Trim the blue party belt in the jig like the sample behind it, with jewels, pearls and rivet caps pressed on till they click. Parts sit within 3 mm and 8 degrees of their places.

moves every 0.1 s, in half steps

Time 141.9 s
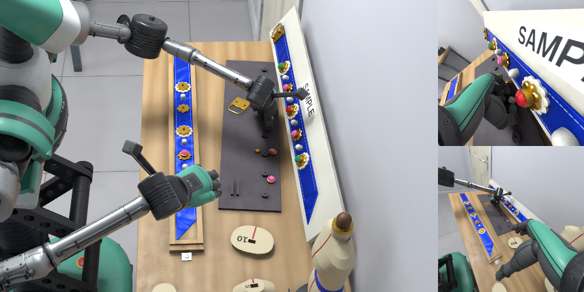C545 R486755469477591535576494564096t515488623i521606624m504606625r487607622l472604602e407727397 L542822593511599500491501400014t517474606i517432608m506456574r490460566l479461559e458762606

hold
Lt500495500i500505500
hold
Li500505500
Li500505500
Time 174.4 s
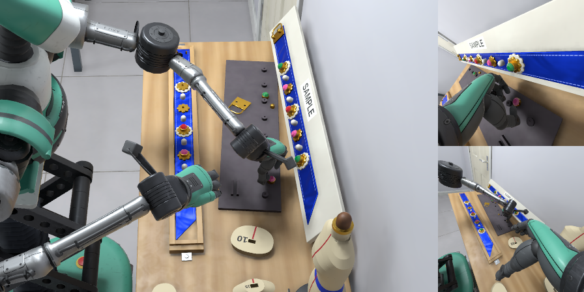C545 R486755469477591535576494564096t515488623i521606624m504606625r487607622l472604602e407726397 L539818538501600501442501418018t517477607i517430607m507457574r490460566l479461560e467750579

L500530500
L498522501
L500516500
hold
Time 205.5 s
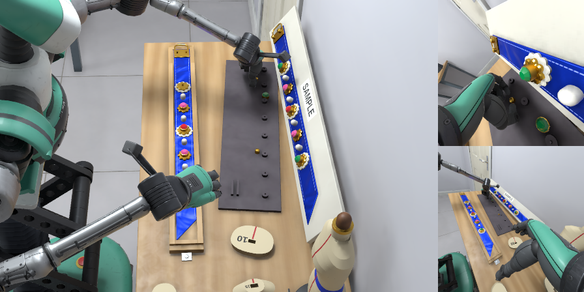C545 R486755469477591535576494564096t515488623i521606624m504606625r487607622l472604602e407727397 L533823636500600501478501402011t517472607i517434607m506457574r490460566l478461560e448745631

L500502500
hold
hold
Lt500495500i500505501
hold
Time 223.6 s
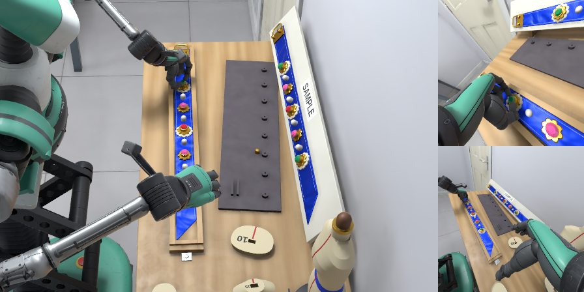C545 R486755469478591535576494564096t515488623i521606624m504606625r487607622l472604602e407727397 L480818623517598490450500413007t518469606i518438608m506456564r490457557l479459552e397735654

L502528499
L502530499
L502532499
hold
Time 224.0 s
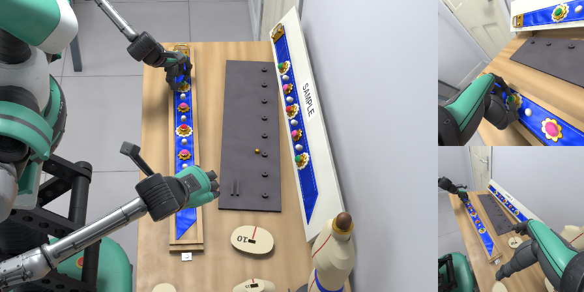C545 R485755469478591535576494564096t515488623i521606624m504606625r487607622l472604602e407727397 L479818623518598490450501413007t518468605i518437607m506455563r490457556l478458551e397736653

Lt503474485i506528483
L502520501
L502512501
L501506502
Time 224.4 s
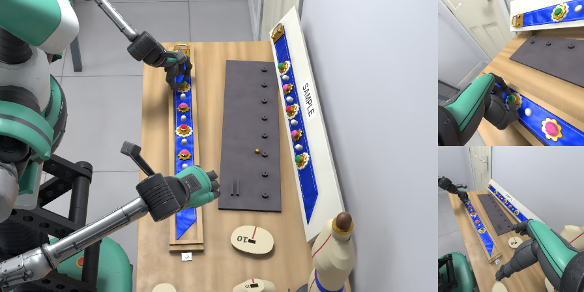C545 R486755469478591535576494564096t515488623i521606624m504606625r487607622l472604602e407727397 L479818623517598490450500413007t518468606i518437607m506455563r490457556l478458551e397736653

L501500502
L502500499
L502502499t503473482i507527480
hold
hold
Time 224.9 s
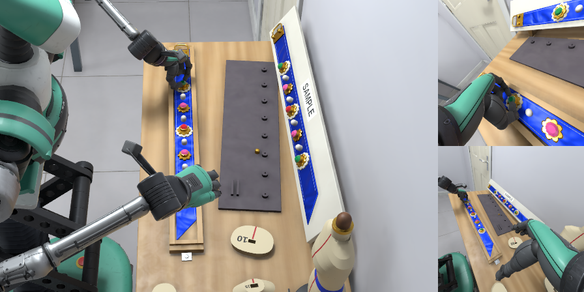C545 R486755469478591535576494564096t515488623i521606624m504606625r487607622l472604602e407727397 L479818623517598490450500413007t519468607i518438608m506455563r490457556l478458551e397735654

Lt502479488i505522487
Lt500492496i501508496
Lt500501500i500499500
hold
Lt500503500i500498500
Li500497500
Lt500505501i499494500m500501502r500501501l500501501
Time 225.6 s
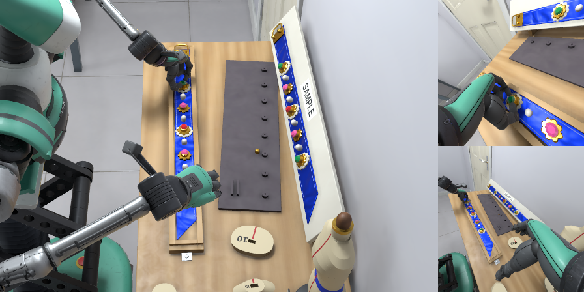C545 R486755469477591535576494564096t515488623i521606624m504606625r487607622l472604602e407727397 L480818623516598490450499413010t518471607i518436608m506455563r490457556l478458551e397735653

Lt499503500m500501505r500503503l500500503
Li500498500m500500506r500502506l500501503
Lt499500499m500500506l501502506
Lm500500506r500500503l500502503
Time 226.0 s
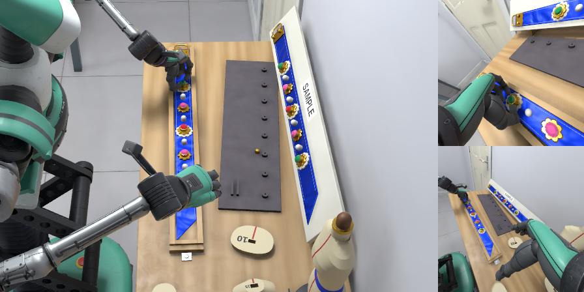C545 R486755469477591535576494564096t515488623i521606624m504606625r487607622l472604602e407727397 L480818623516598490450499413015t517474607i517432608m506455569r490460561l478459555e397735653

Lm500501505r500500502l500500503
Li500500499r500500502l500500502
Lr500500502
L500496500r500500502
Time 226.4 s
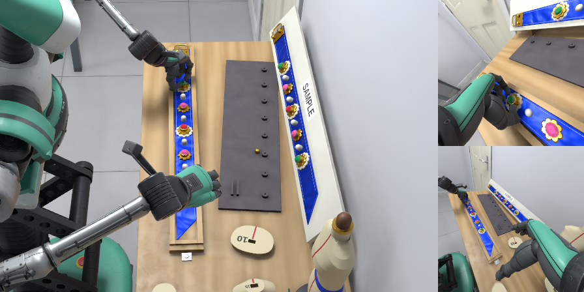C545 R486755469477591535576494564096t515488623i521606624m504606625r487607622l472604602e407727397 L480818623516598490450499413014t517474606i518432608m506456574r490460564l478460558e397735653

L500484500r500500502l500500501
L501470498
L514456484501500502500l501501501
L530450465501500504500
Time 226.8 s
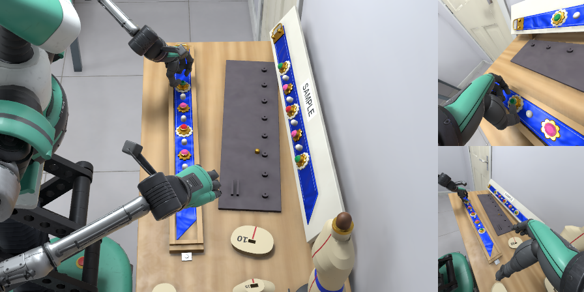C545 R486755469477591535576494564096t515488623i521606624m504606625r487607622l472604602e407727397 L481812622516598490450499413014t517474606i518432607m506456574r490460566l478460559e396735654

L552462440503500503500
L568480423504498505500e624506484
L576492414504498507500e643502468
L578496414504498507500e638504453
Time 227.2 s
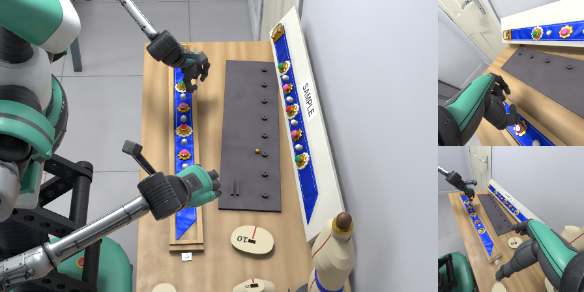C545 R486755469478591535576494564096t515488623i521606624m504606625r487607622l472604602e407727397 L493807607512599493451500413014t517474606i518432607m506456574r490460566l479461560e420736650

L576500410504498507500e629506441
L575500410504498507500e619506429
L575498412504498507500e605508423
L575500412504498507500e595508415
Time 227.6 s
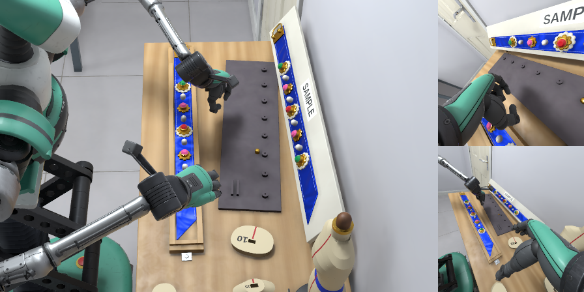C545 R486755469477591535576494564096t515488623i521606624m504606625r487607622l472604602e407727397 L509807588507600497453501412014t517474606i518432607m506456574r490460566l479461560e445738635

L575500412504500507500e584508408
L575500412504500505500e574508402
L568506418502498506500
L559516429501498504500
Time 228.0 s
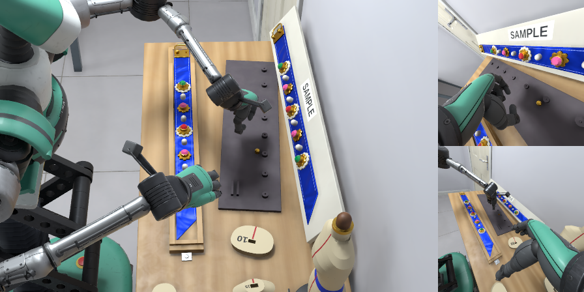C545 R486755469477591535576494564096t515488623i521606624m504606625r487607622l472604602e407727397 L525808570501600500454501411014t517474606i518432607m506456574r490460566l479461560e461740614

L543526453502500501500
L524532475
L510522491
hold
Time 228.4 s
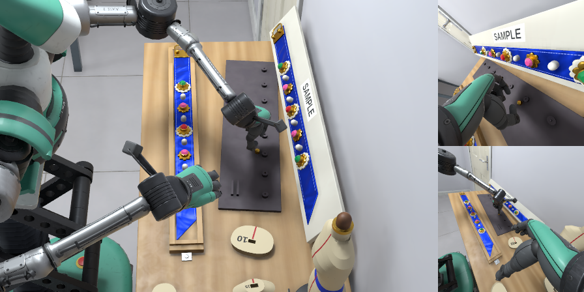C545 R486755469477591535576494564096t515488623i521606624m504606625r487607622l472604602e407727397 L531813563500600501454501411014t517474606i518432607m506456574r490460566l479461560e465743603

L501500502500500500500
hold
hold
L498518501t500498500i500502500
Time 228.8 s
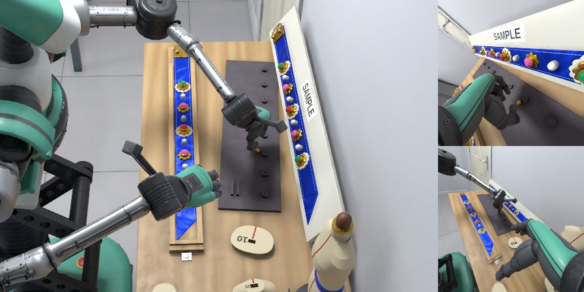C545 R486755469477591535576494564096t515488623i521606624m504606625r487607622l472604602e407727397 L531813563500600501454501411014t517474606i518432607m506456574r490460566l479461560e465743603

L498538501t500497499i500503499l500500499
L498540501t500499500i500501500l500499500
L500532500t500497499i500503499r500500499l500500499
L500522500t500500501i500500501r500499500l500500501e500504494
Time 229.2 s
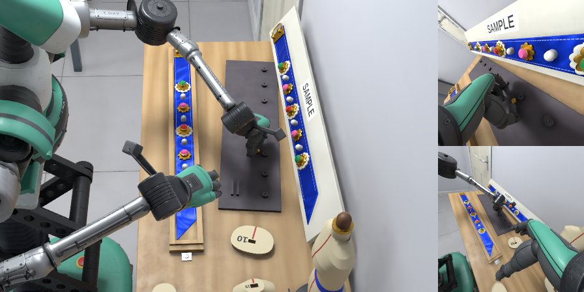C545 R486755469477591535576494564096t515488623i521606624m504606625r487607622l472604602e407727397 L531820563500600501454501411011t517472606i518434607m506456574r490460566l479461559e465747602

L498516501
L501506502r500500501
Lt500501500
L500500500
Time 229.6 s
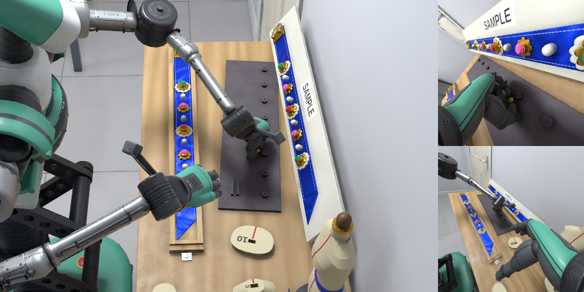C545 R486755469477591535576494564096t515488623i521606624m504606625r487607622l472604602e407727397 L531823563500600501454501411011t517472606i518434608m506456574r490460566l479461560e465747601

hold
Lt500497500i500503500
Lt500495500i500505500l500500499
Li500505500
Li500505500
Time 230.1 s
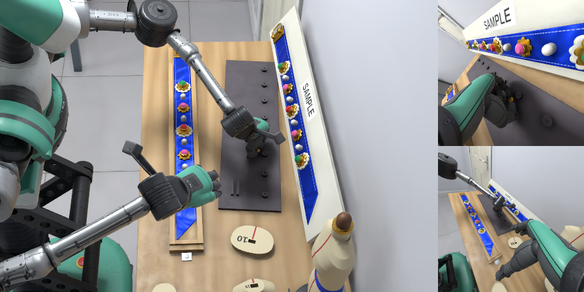C545 R486755469477591535576494564096t515488623i521606624m504606625r487607622l472604602e407727397 L531823563500600501454501411005t517468607i518439608m506457574r490460566l479461559e465747601

Lt500498500i501505500
Li501506500
Lt500498500i501506500
Lt500500499i500502499r500500499
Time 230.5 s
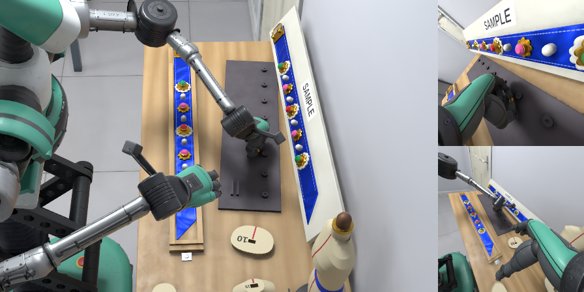C545 R486755469477591535576494564096t515488623i521606624m504606625r487607622l472604602e407727397 L531823563500600501454501411002t517467607i519443609m506457574r490460566l479461559e465747601

Lt501497497i501504496m500500498r500500498l500500498
Lt501493496i501506495m500500497r500500497l501500497
Lt501496498i501503498m500500497r500500497
L500492500t500496498i500504498m500500497r500500497l501499497
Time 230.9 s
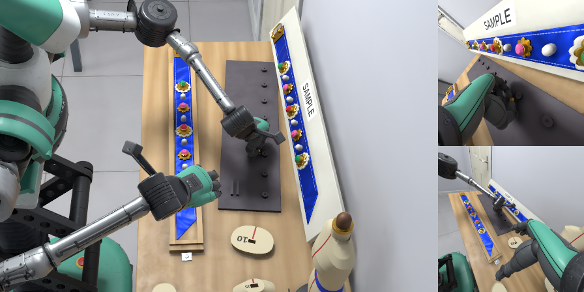C545 R486755469477591535576494564096t515488623i521606624m504606625r487607622l472604602e407727397 L531822563500600501454501411001t518466606i519443608m506456571r490460563l479461557e465747601

L498482501i501504498m500500497r500500497
L499468502t500499499i500502499m500500497r500500497l500500498
L498454507m500500497r500500497l500500498
L488440524m500500497r499499498
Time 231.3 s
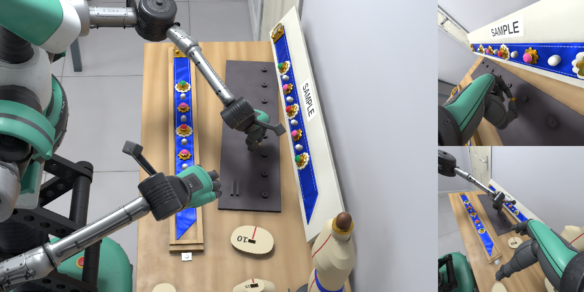C545 R486755469477591535576494564096t515488623i521606624m504606625r487607622l472604602e407727397 L530815564500600501454501411001t518466606i518443608m506456567r491460560l479460554e465745603

L478436546l500499499
L464452570498500501500m500499498l500499499e468466578
L455474585t500498498i501503498r500499499e454474588
L452490595t500497498i501504498m500499498r500499498l500499499e445484586
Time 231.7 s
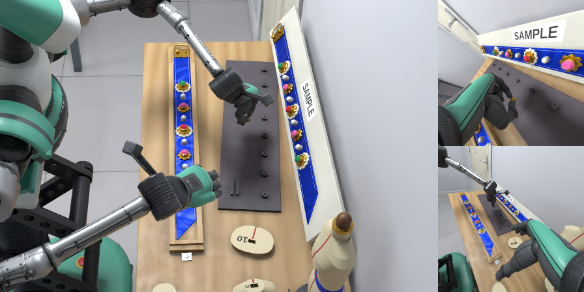C545 R486755469477591535576494564096t515488623i521606624m504606625r487607622l472604602e407727397 L522806580500600500454500411001t518466606i519443608m506455565r490459558l479459553e458738619

L450498595t500496497i501505497l500499499e438492582
L452500595i501506497r500499498e434490575
L450500595t500495497m500500499l500500499e428488570
L450498597r500499499
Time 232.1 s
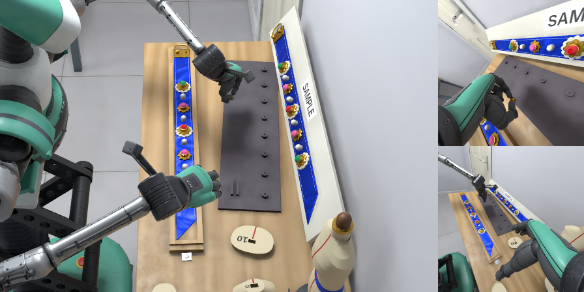C545 R486755469477591535576494564096t515488623i521606624m504606625r487607622l472604602e407727397 L512806600500600500454500411001t518466606i519443608m506455563r490458556l478458551e444736636

L450500595t500493497i501508496r500499499
L452500595
L452500595
L450498595
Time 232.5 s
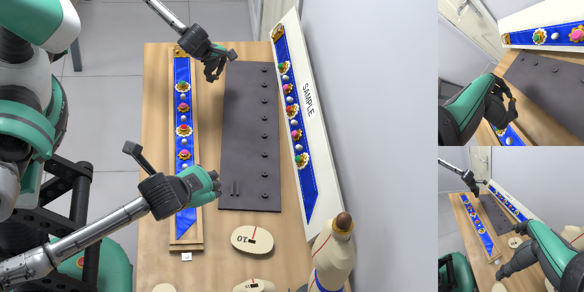C545 R486755469477591535576494564096t515488623i521606624m504606625r487607622l472604602e407727397 L502806621500600500454500411001t518466606i518443608m506455563r490457556l478458551e426735647

L450498595
L450498595
L450500595
L450500595t500494497i501507497
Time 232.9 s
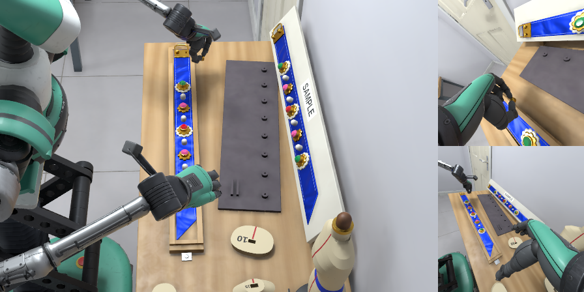C545 R486755469477591535576494564096t515488623i521606624m504606625r487607622l472604602e407727397 L492806641500600500454499411001t518466606i518443608m506455563r490457556l478458551e406735653

L452500595502500499500i501506497
L454500588i501507497
L460502578t501493497i502508496
L469506559t501492496e458502499
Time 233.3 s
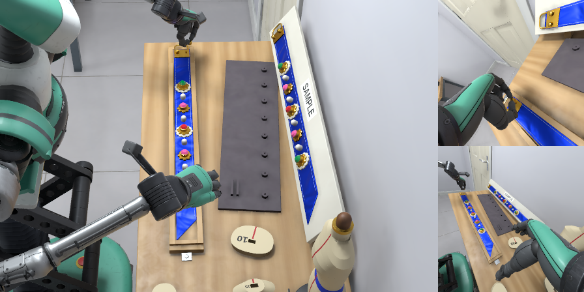C545 R486755469477591535576494564096t515488623i521606624m504606625r487607622l472604602e407727397 L483807659500600500454500411001t518466606i519444608m506455563r490457556l478458551e391733653

L479512537t500493497i501507496e475504499
L490516517t500496498i500504497e492504500
L500516506t500497498i500504498m500500501r500500501e504500499
L500518500l501500501e508500500
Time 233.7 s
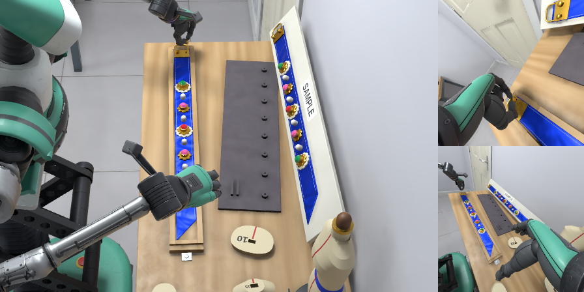C545 R486755469477591535576494564096t515488623i521606624m504606625r487607622l472604602e407727397 L481810663500600500454500411001t518466606i518444608m506455563r490457556l478458551e388734653

L499514498m500500502e506500500
Lr500500501e504500499
L500502500
hold
hold
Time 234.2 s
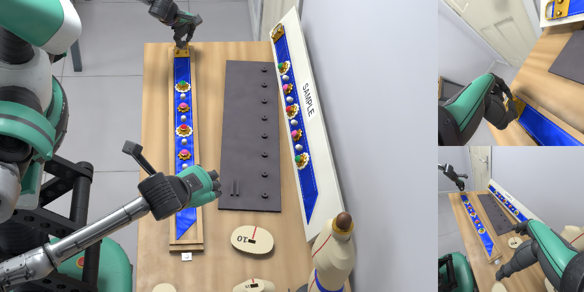C545 R486755469477591535576494564096t515488623i521606624m504606625r487607622l472604602e407727397 L481812663500600500454500411001t518466606i518444608m506455565r490457557l479458552e389734653

L498514501
L499528502
L499530502
L500522500
